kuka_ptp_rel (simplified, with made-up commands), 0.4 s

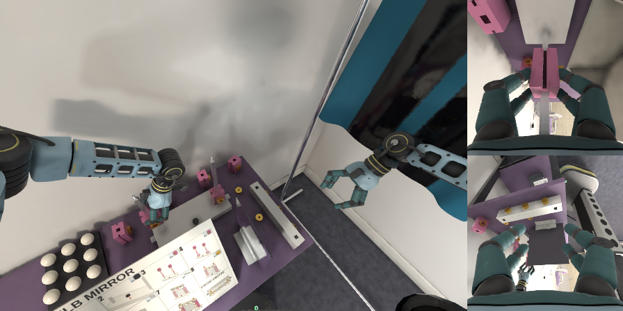R joints 47 74 -69 90 -70 72 -9, 403 -330 979, -14 49 -86, -97 -26 1, 57, tips 18 -37 131, 19 37 131, -19 36 131, -19 -36 131. L joints 86 31 -126 93 -95 82 -86, 388 250 926, -25 44 -86, -87 -49 0, 33, tips 19 24 130, 19 -25 131, -19 -25 131, -19 25 130. Torso joints 855. Base. Head -2 52. Camera 129 -4 1548, 61 -2 -79, -4 -100 0

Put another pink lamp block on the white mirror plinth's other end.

R: PTP_REL {A1 0.03, A2 0.10, A3 0.04, A4 0.19, A5 0.00, A6 0.03, A7 0.12}
R: GRIP(57.2)
L: PTP_REL {A1 -9.99, A2 -4.72, A3 0.86, A4 -11.88, A5 -3.53, A6 -4.51, A7 -2.30}
L: GRIP(18.5)
